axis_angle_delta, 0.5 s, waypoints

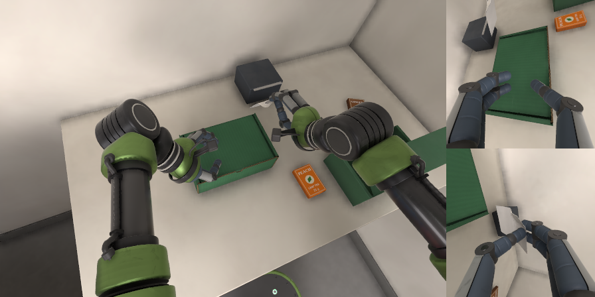R 604 -148 187, 93 4 -35, 35 1 94, 0, tips 0 0 141, 12 9 148, -12 9 148. L 547 33 124, 31 -65 -69, -93 -5 -37, 31, tips 0 25 145, 12 -24 146, -12 -23 146. Base. Camera 304 125 636, 43 -20 -88, -32 -95 6

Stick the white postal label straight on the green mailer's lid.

right position: -3.4 11.4 0.0; rotation: -0.06 0.99 0.15 4.2; thumb: 0.0 0.6 -0.1; index: 0.0 -2.5 -1.5; middle: 0.0 -2.5 -1.5
left position: 3.9 2.8 2.1; rotation: 0.01 1.00 -0.01 2.0; gripper: 3.4; thumb: 0.0 0.1 0.1; index: 0.0 0.0 0.0; middle: 0.0 -0.2 0.0
base: 0.0 0.0 0.0
